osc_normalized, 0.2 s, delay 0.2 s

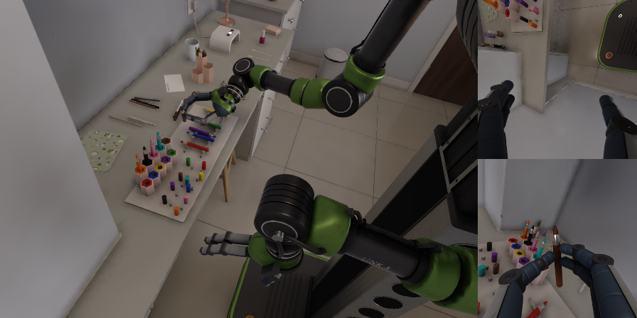R 544 -185 178, 77 62 -17, 62 -63 47, 6, tips 0 -11 144, 12 12 146, -12 11 146. L 246 221 207, 47 0 -88, -88 0 -47, 126, tips 0 75 145, 12 -74 147, -12 -74 147. Base. Camera 231 463 785, 13 -65 -75, -95 -31 11

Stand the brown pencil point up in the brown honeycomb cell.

[0.084, 0.085, -0.003, 0.264, 0.038, -0.250, 1.00, 0.000, 0.000, 0.000, 0.000, 0.000, 0.000, 0.000, 0.000, 0.000, -0.002, 0.002, 0.000, 0.000, 0.000, 0.000, -1.00, 0.000, 0.000, 0.000, 0.000, 0.000, 0.000, 0.000, 0.000, 0.000, 0.000, 0.000, 0.000]
